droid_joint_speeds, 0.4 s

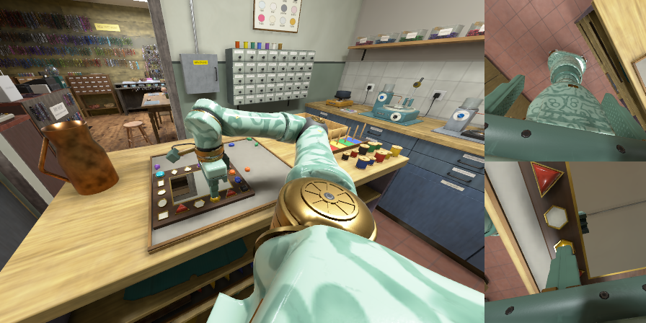R joints 100 91 -78 136 -123 126 -46, 294 -372 1111, 1 -1 -100, 74 -68 1, 0. L joints 148 23 -92 87 -95 140 -162, 335 92 1392, 0 0 -100, 0 -100 0, 110. Torso joints 369. Base. Head -68 32. Camera 87 -81 1428, 33 -79 -52, -92 -38 0

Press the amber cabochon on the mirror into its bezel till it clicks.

[0.05, -0.02, 0.08, -0.01, 0.00, 0.14, -0.06, 1.00, 0.00, 0.02, 0.01, 0.02, 0.00, 0.00, 0.01, 0.00, 0.000, 0.000, 0.000, 0.000, 0.00, 0.00]
